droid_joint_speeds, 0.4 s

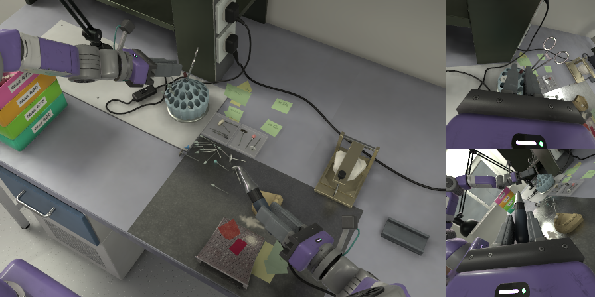R joints 39 52 5 100 63 76 57, 458 -174 134, 29 96 -3, 78 -25 -57, 29. L joints 15 52 -3 82 93 31 58, 689 201 137, 75 -48 -46, -41 -88 24, 16. Torso joints 224. Camera 55 -315 950, 49 30 -82, 50 -86 -1

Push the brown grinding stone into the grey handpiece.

[0.00, 0.00, 0.00, 0.00, 0.00, 0.00, 0.00, 0.98, -0.04, 0.14, 0.00, -0.17, -0.03, -0.03, 0.07, 0.83, 0.000]
